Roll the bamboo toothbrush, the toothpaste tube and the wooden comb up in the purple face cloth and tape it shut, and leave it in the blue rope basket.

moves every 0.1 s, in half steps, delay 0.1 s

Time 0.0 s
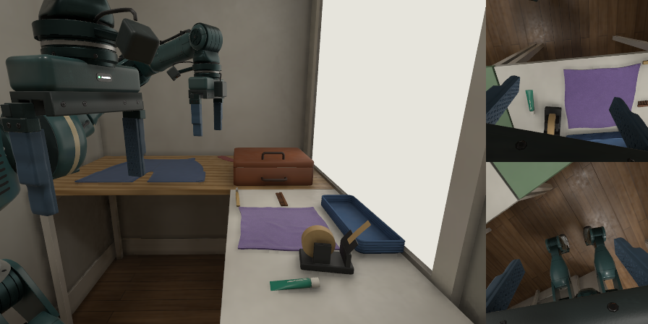C513 R461522317501600499469500405110e413479260 L478520416500600500531500595110e417479458

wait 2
B501503501
B503507503
B504510504
B505513505
B506516506
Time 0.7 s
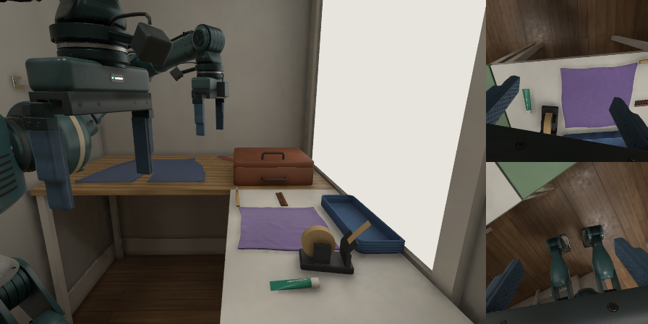C513 R464522321501600499470500404110e417479263 L480520420500600500530500596110e418479462

B508519508
B509521509
B510524510
B510527510
B511529511
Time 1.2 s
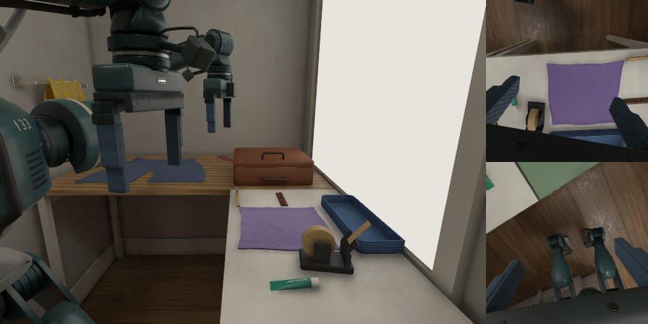C513 R472522334501600499474500404110e427479275 L485520434500600500526500596110e423479474

B512531512
B513534514
B514536514
B515537515
B515538515
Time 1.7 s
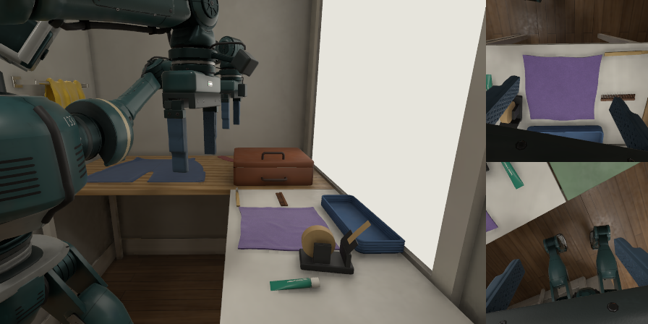C513 R485522355501600499478500402110e443479294 L493520455500600500522500598110e428479492

B515539516
B515540516
B516541516
B516541516
B516541517
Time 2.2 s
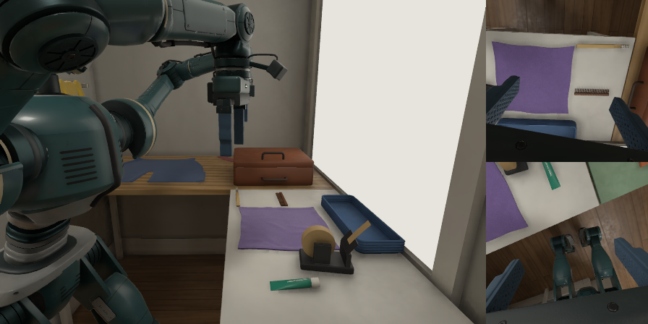C513 R498522380501600499484500401110e460479316 L500520480500600500516500599110e434479513

B516541517
B516541516
B516540516
B515539515
B514538515
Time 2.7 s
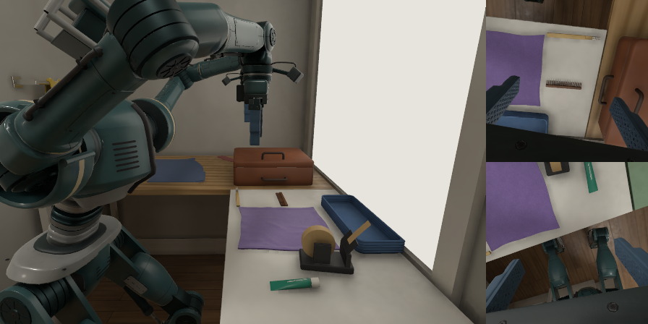C513 R510522406501600499490500400110e476479340 L506520506500600500510500600110e438479535

B514536514
B514534514
B513533513
B512531513
B511529512
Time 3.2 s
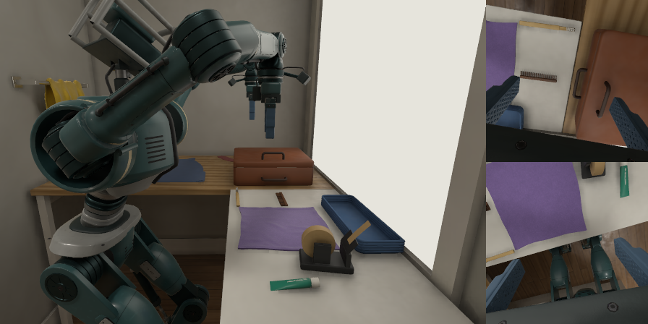C513 R519522428501600499495499400110e488479361 L510520529500600500505500600110e440479554

B510526510
B509523509
B508520508
B507518507
B506515506
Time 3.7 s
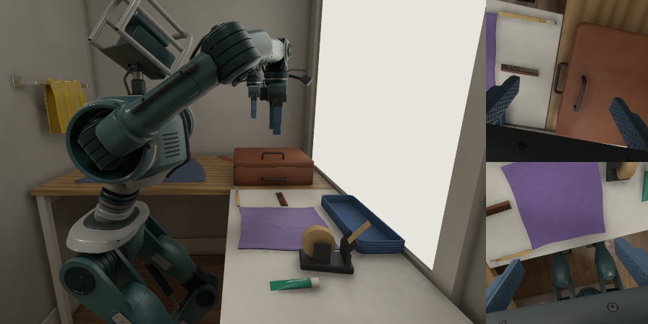C513 R524522443501600499498499400110e495479375 L512520543500600500502500600110e441479566

B505512505
B504508504
B502505502
hold
hold
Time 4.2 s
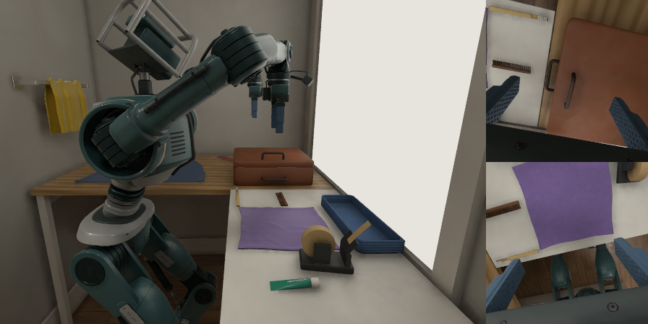C513 R526522449501600499499499400110e498479380 L512520548500600500501500600110e442479571

hold
hold
hold
E498501
E482504
E454511
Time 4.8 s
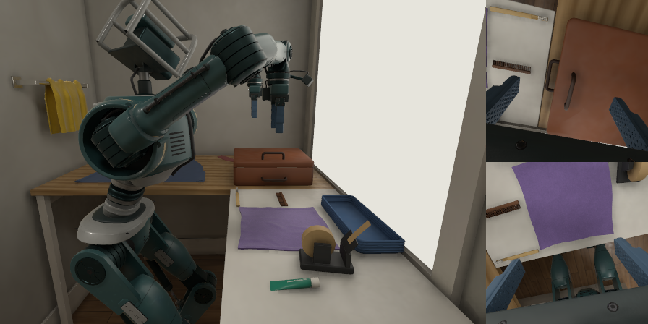C513 R526522448501600500499500400110e498479380 L512520548500600500501500600110e442479570

E419520
E389528
E372532
E371532
E387528
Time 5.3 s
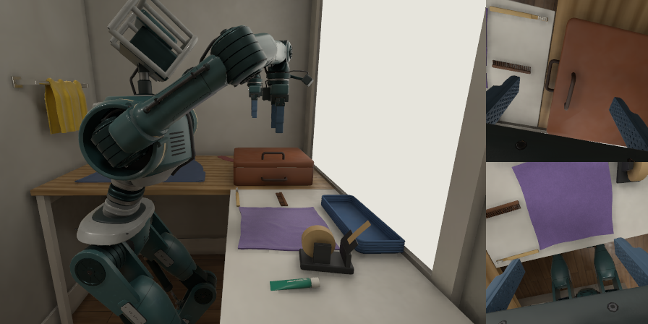C513 R526522448501600500499500400110e498479380 L512520548500600500501500600110e442479570

E418520
hold
hold
hold
hold
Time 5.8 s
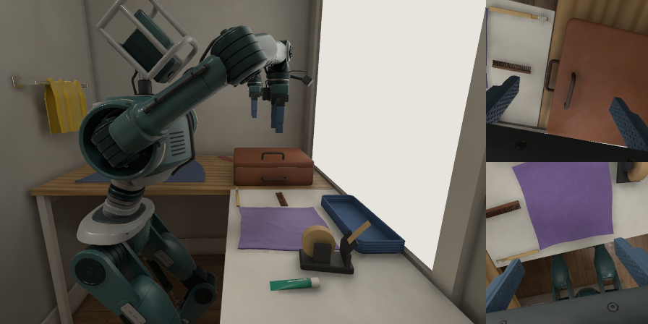C513 R526522449501600500499500400110e498479380 L512520548500600500501500600110e442479570

hold
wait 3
L500504496500502500500
L500512490498504500500
L502522482496506502500
L502532476494508502500e508502500
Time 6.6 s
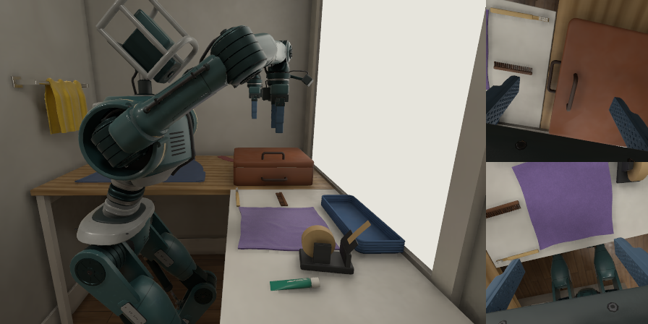C513 R526522449501600500499500400110e498479380 L512523546500600498503502600110e442479571

L502542468492512502500e508502500
L498548460490514502500e508504502
L498556456488514502500e508508504
L502560458488514498500e506512506
L508560466488512492500e502516510
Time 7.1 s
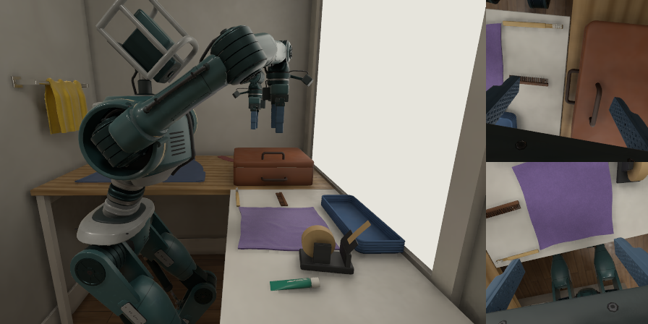C513 R526522448501600500499500400110e498479380 L512536536498599490515511598110e444481571

L514556472488510484500e494520514
L524552482488506478500e488524516
L536544490488504470500e484532518
L548534498490504462500e480538522
L558526504490502454500e480544522
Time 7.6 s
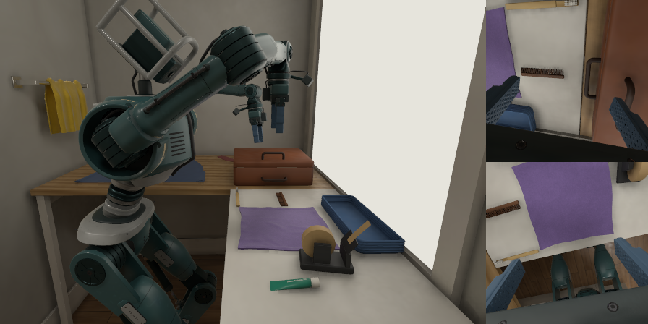C513 R526522448501600500499500400110e498479380 L520548532519596479524516596110e442488575

L566516508492502448500e474550524
L574504508492504444500e480556522
L578490504492506438500e482560520
L578478496494510434500
L574464484494514430500
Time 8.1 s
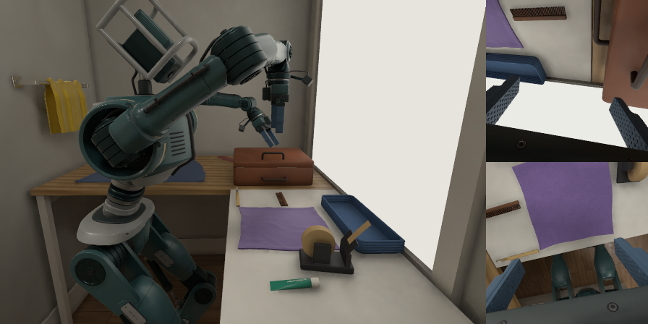C513 R526522449501600500499500400110e498479380 L539548532563572470536508593110e437502581

L568450470496518426500e498574514
L558434456498522420500e504572510
L546422446502528418500e514570508
L530414438508530418500
L514414434514530418500
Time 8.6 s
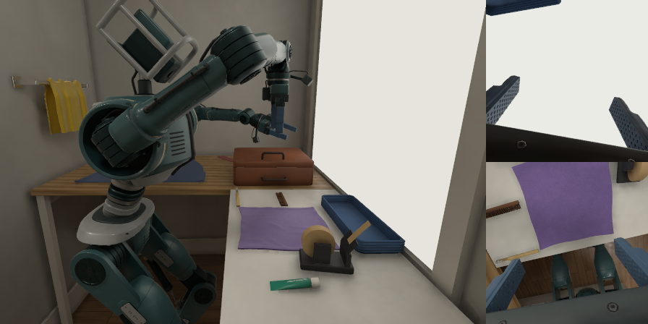C513 R526522449501600500499500400110e498479380 L552530520586516452551477583110e439521583

L498416430520532418500
L486422428526532418500
L474432424530532418500
L462452422534530420500
L454468420538530422500
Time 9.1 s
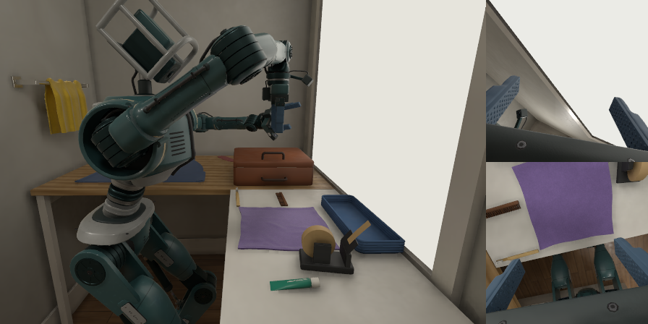C513 R526522448501600500499500400110e498479380 L546512501563473427534426557110e449532581

L448486416540530422500
L444504414544532424500
L442524416546534428500
L440542422548536430500
L444560430550538434500
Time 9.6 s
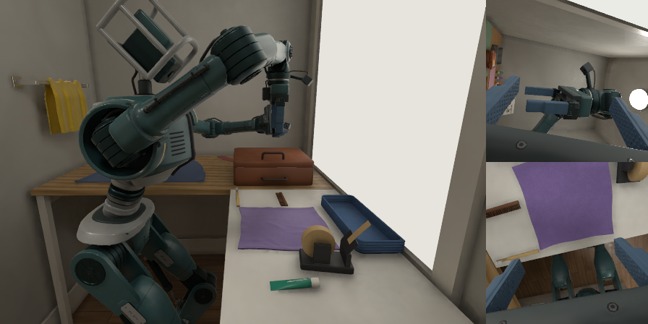C513 R526522449501600500499500400110e498479380 L531515479517478404484403519110e462538576

L448572438552538436500e552494478
L456582450552538440500e550488478
L466590466554538444500e550484476
L476596480556538448500e548482476
L486594494556538450500e548478474
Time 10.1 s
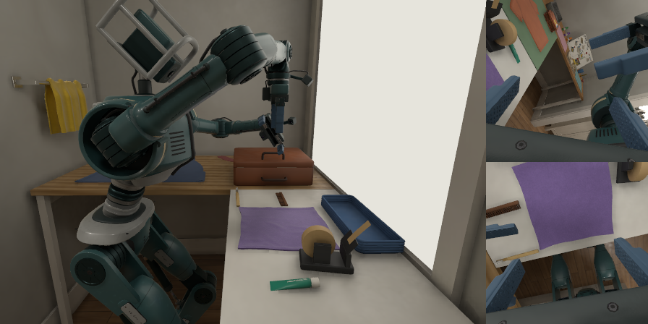C513 R526522449501600499499500400110e498479380 L521537468483525405436423492110e475535570

L498590508556536454500
L508584522556532458500
L516576532554530462500
L524564538552528466500
L530552544552524468500
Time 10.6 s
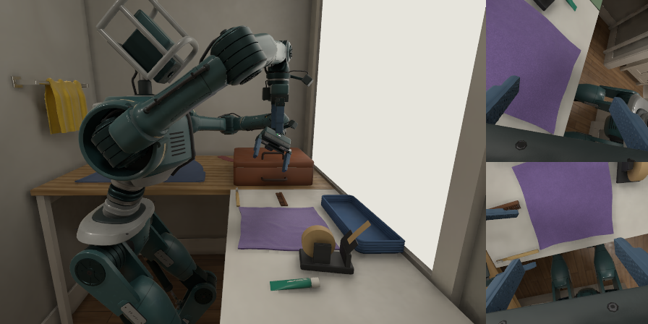C513 R526522449501600500499500400110e498479380 L523558474477573436410459486110e485529564

L534542548550520470500
L536530550548518474500e522464482
L536520550544516478500e518468484
L534512546540514480500
L532506544536510484500
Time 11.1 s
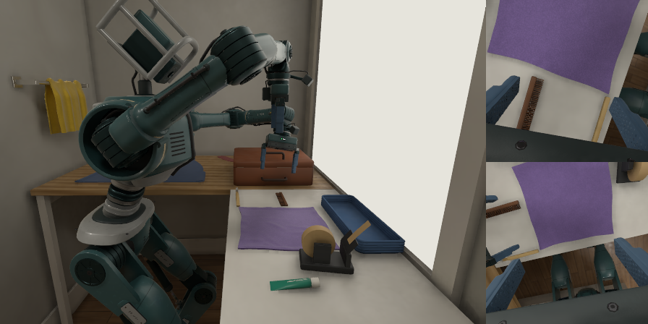C513 R526522448501600500499500400110e498479380 L533566487489596474401486491110e490522559

L530500538532508486500
L526498534526506488500
L520496528522506490500
L516494522518504492500
L510496514512502494500
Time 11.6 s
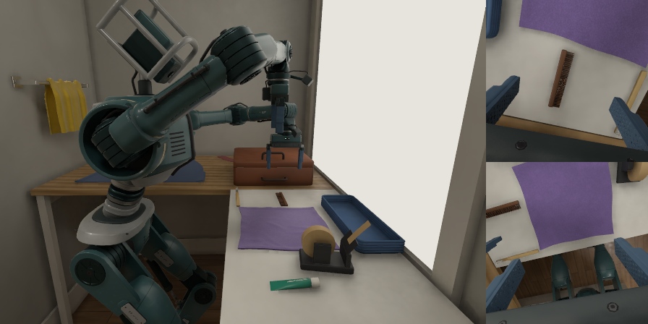C513 R526522449501600500499500400110e498479380 L539565496498600497400498495110e493518556

L506498508506500496500
hold
hold
hold
R498512480500502500495 L500538500500500500475
R496528456500502500490 L500578500500502500460
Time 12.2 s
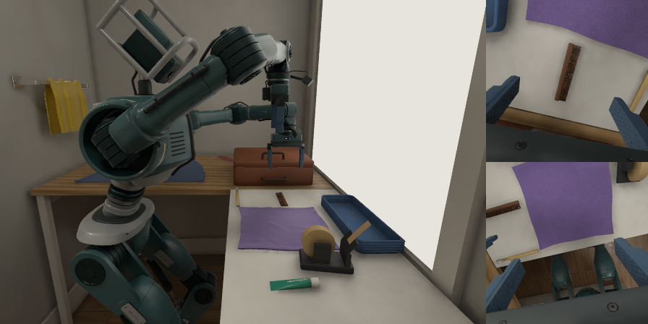C513 R526522448501600500499500400110e497479378 L540565497500600500400500495110e493518556

R496544430500502500500 L500600500502502502460
R494554416500502500494 L502590500502500500460
R492558408e482528410 L500556500500500500468
R492558406500502500495e474530412 L500520498
R492556406500504502500e470534414
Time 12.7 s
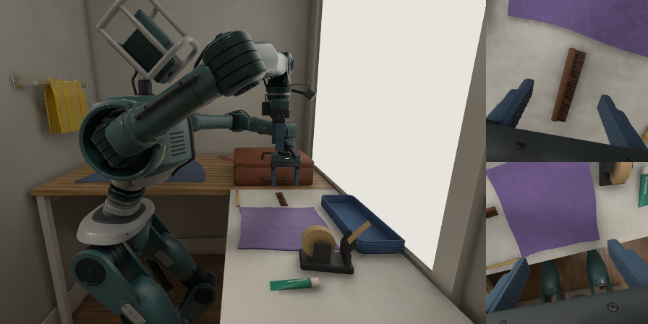C513 R524535428501600500497500400091e494486357 L540585497500600500400500496070e493526555

R492558406500504502495e466540418
R492558408e462540422
R492558408500502500495e458542428
R492558408e452540432
R492558408498502500495
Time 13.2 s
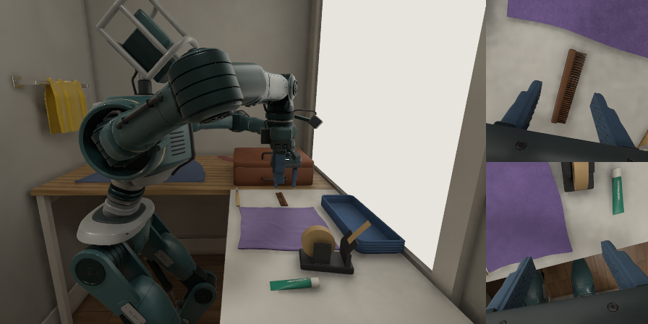C513 R522550404501600500495500400080e483497337 L540585497500600500400500496060e493526555

R492562410498502500500
R494566414500504500495
R494574422
R494580434500502500495
R496582454498502500500
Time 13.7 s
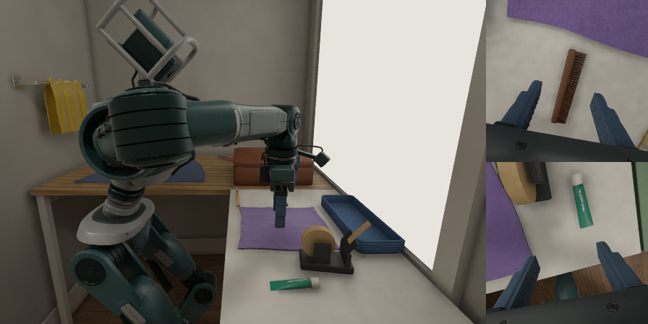C513 R520568382500600500493500400066e470509324 L540585496500600500400500496060e493526555

R498578474498504500495
R500562490e502512500
R500544498
R502522500
hold
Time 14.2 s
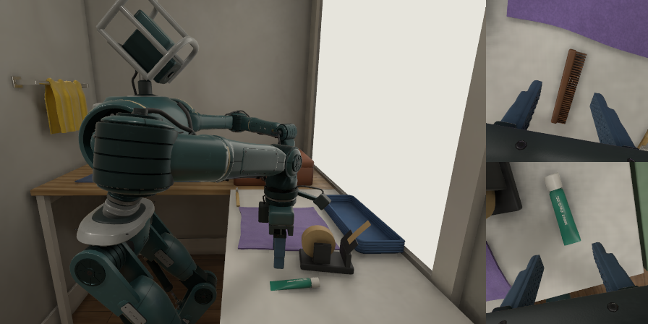C513 R519584377500600499491499400060e469513323 L540585497500600500400500496060e493526555

hold
hold
R508506500500498500494 L498512510500500500493
R518514498500498500488 L494524518500500500486
R528524496500496500500 L492540526500502500500
R534528494500496500494 L492548530500502500494
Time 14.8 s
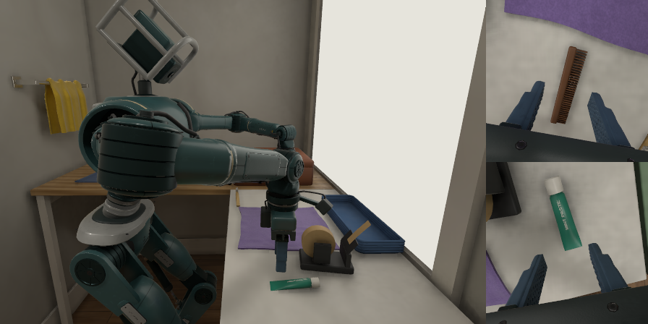C513 R522587376500600499492499400048e472514324 L539588499500600500400500496046e491528557

R532534494502496500500 L494550524500502500500
R526540496500496500500 L496546514
R516540498 L498536506
R508536500500498500500 L500526502
R502528500 L500514500
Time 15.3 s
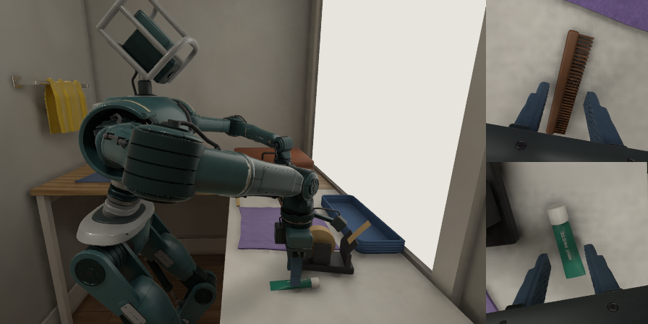C513 R528596375500600500496500400042e477517327 L538599503500600500400500497044e489532559

R500520498
R500510500
R500504500
hold
hold
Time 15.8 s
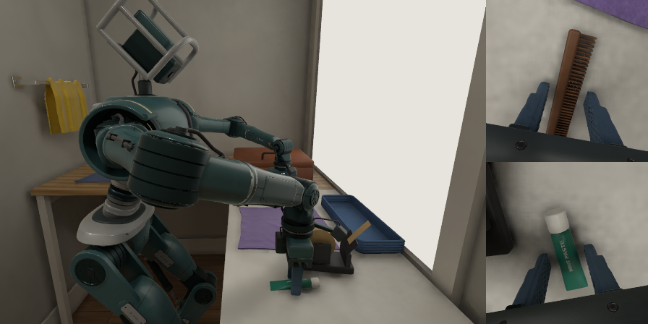C513 R529600375500600500496500400042e477518327 L538600503500600500400500497044e489532559

R500504500 L500504500
R500508500 L500508500
L500510500
hold
hold
R500502500500500500496 L500504500500500500496
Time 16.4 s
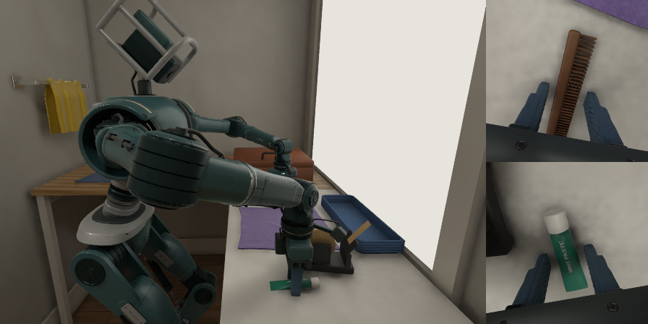C513 R528600375500600500496500400042e477519327 L538600503499600500400499497044e489533559

R500500500 L500500500
R500498500502500500496 L502498500500500498496
R502498500502500500496
L500498500500500498496
R500500502500500500496
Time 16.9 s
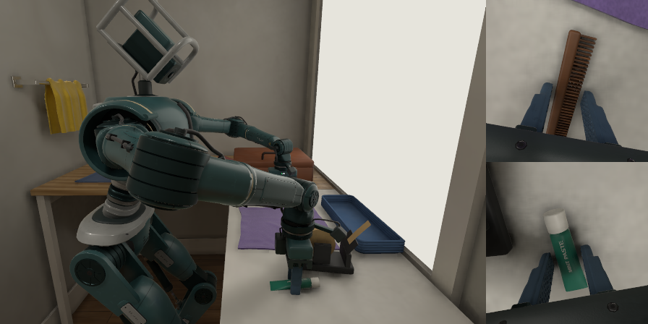C513 R529600375500600500496500400034e477519327 L538600503500600500400500497032e489532559

L500500500500500500496
R500500500500500500496
L500500500500500500496
R500500500500500500496
L500500500500500500496
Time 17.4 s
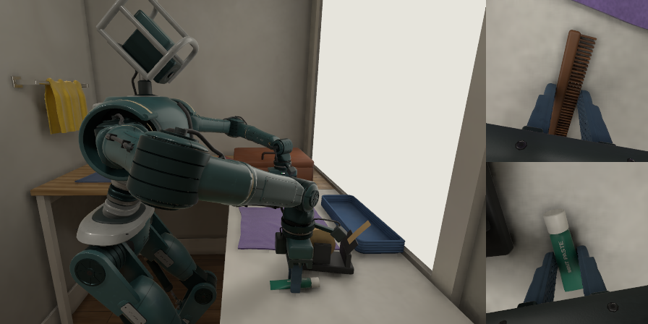C513 R529600375500600500496500400025e477519327 L538600503500600500400500497028e489532559

R500500500500500500496
hold
R500500500500500500496
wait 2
L500476500e500484502
L498450494e502474502
L494430472e512470492
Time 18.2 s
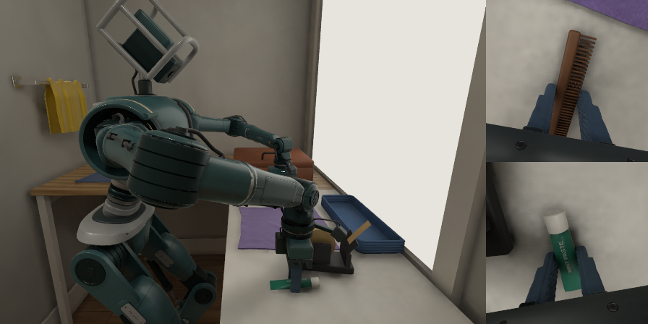C513 R529600375500600500496500400024e477518327 L538595502500600500400500497028e489529559

L488432444500502502500e522476480
L480452414e536486460
L476480398e542496448
L474498392500502500500e546500436
L476502390
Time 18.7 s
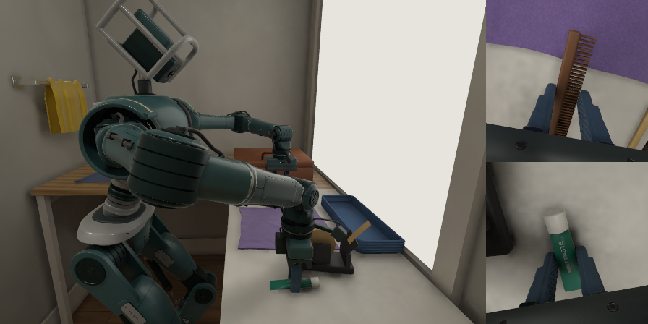C513 R529600375500600500496500400024e477518327 L533585481500600501400500499028e499526548

L474500390
L474500390
L474506392498502500500
L476518398
L482540424
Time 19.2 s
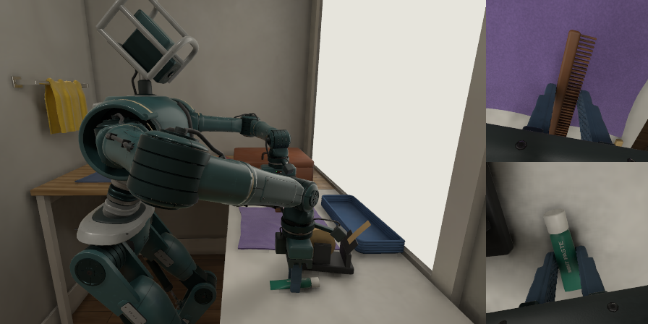C513 R529600375500600500496500400024e477518327 L526587453500600500400500500028e508528526

L490558452
L496556478
L498544494500502500510
L500524500500502500509
hold
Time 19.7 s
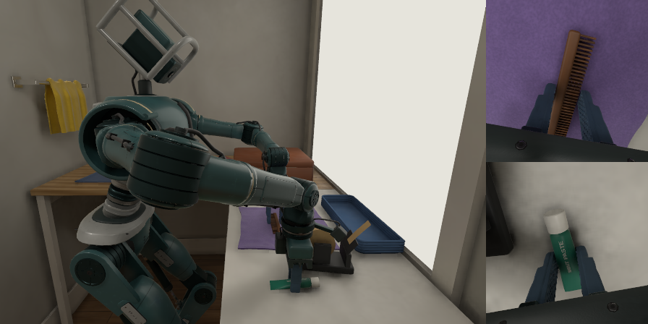C513 R529600375500600500496500400024e477518327 L525599447500600500400500501037e509535520

hold
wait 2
L500478500
L496454504
L486440522500498500500
L472442544
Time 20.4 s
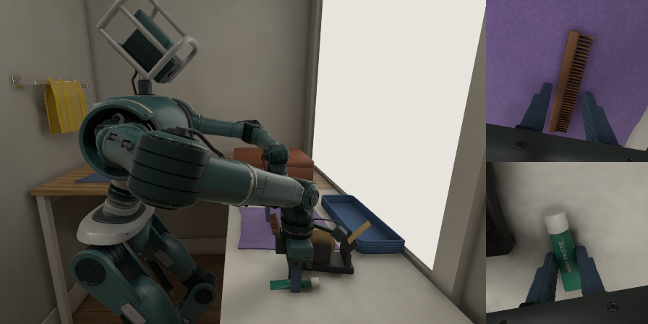C513 R529600375500600500496500400024e477518327 L524593447500600500400500500037e509531522

L460462564500498500500
L450488576500498500506
L448504582
L446508584500498502511
L446508582
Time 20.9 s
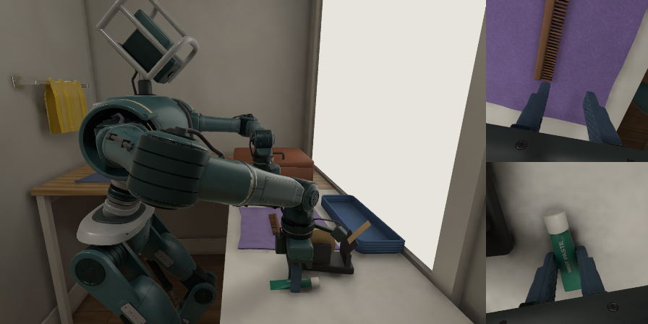C513 R529600375500600500496500400024e477518327 L513587466501600500400501499047e501529543

L446508582502498502505
L446508584
L448508582502498500506
L452508574500496500500e432488572
L458506564e436492556
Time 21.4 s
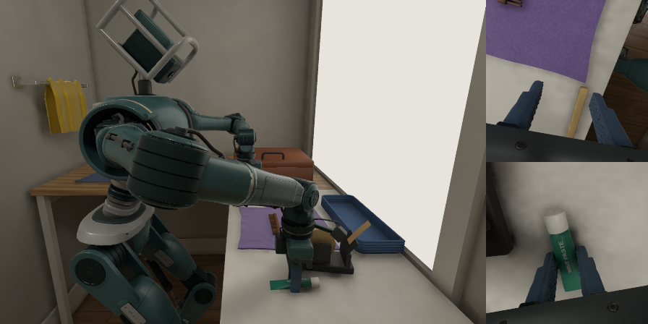C513 R529600375500600500496500400024e477518327 L499588487501600500400501497059e485528563

L468504550e448494540
L478504536502498502500
L490500518
L496500506
hold
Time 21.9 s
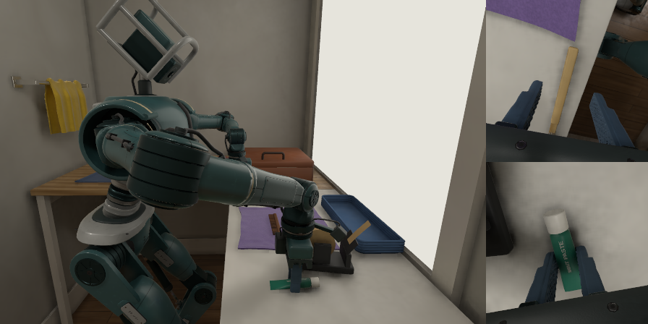C513 R529600375500600500496500400024e477518327 L493589497500600500400500495059e477527570

hold
L502506512500500500496
L502512526
L500520540500502500496
L498528546
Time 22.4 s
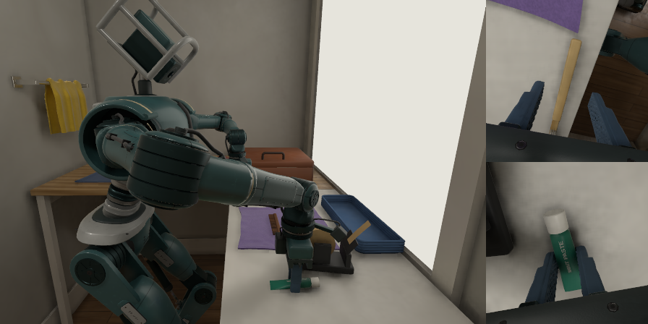C513 R529600375500600500496500400024e477518327 L493591501500600500400500495052e472528573

L500536538500500500496
L500538524
L500532510500500500496
L500522504
L500512500500500500496
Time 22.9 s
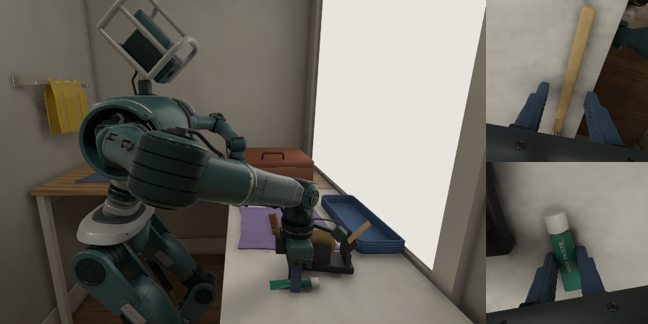C513 R529600375500600500496500400024e477518327 L493600507499600500400499495044e466530576

hold
L500500500500500500496
hold
L500500500500500500496
hold
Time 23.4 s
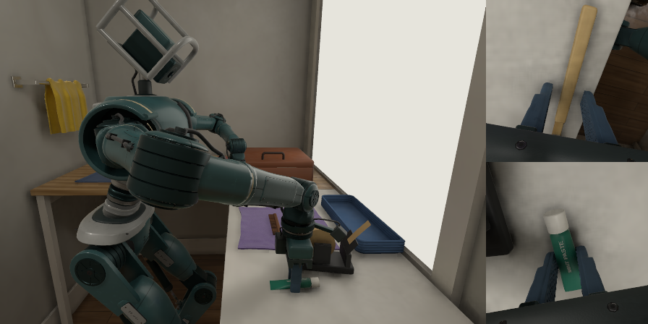C513 R529600375500600500496500400024e477518327 L493600507499600500400499495032e466530576

L500500500500500500496
hold
L500500500500500500496
hold
L500500500500500500496
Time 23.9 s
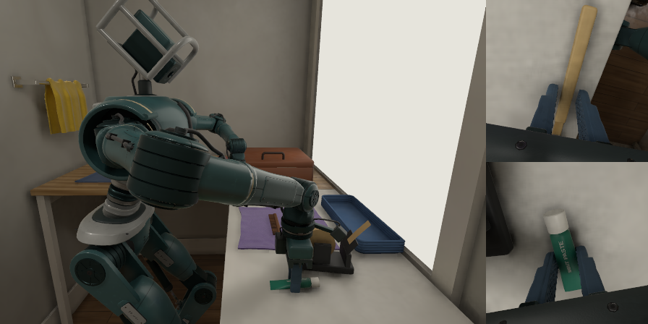C513 R529600375500600500496500400024e477518327 L493600507499600500400499495024e466530576

hold
L500500500500500500496
hold
L500500500500500500496
hold
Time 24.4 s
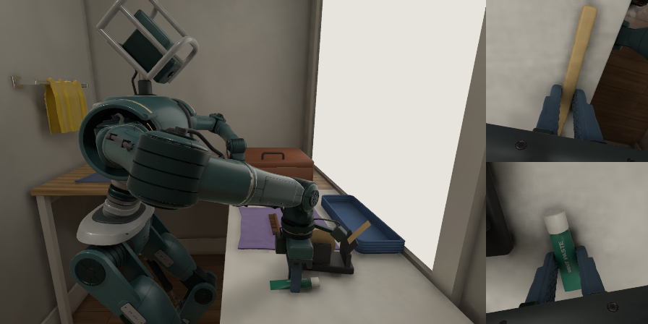C513 R529600375500600500496500400024e477518327 L493600507499600500400499495014e466530576

L500500500500500500496
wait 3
L500476498500500498500
L502452494500502496500
L512432476500502494500
L520432452500502492500
